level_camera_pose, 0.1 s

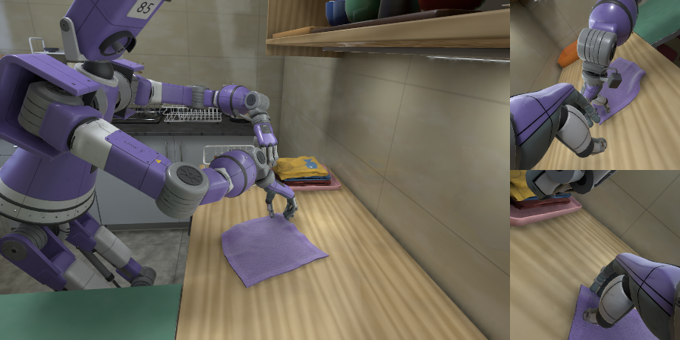R 99 506 850, 0 100 0, 98 0 22, 30, tips 15 24 125, 21 70 125, 4 69 125, -13 68 122. L 38 374 960, 0 100 0, -37 0 93, 27, tips 15 -26 124, 21 -68 126, 4 -68 125, -12 -68 122. Base. Camera 528, 1 38 92, 100 -4 0
R525626463500600500598500522030t500500500i500500500m500500500r500500500 L510594490500600500463500593027t500500500i500500500m500500500r500500500 B500500500

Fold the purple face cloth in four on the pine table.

R525626463500600500598500522029t500501500i500499500m500499500 Lt500501500m500499500
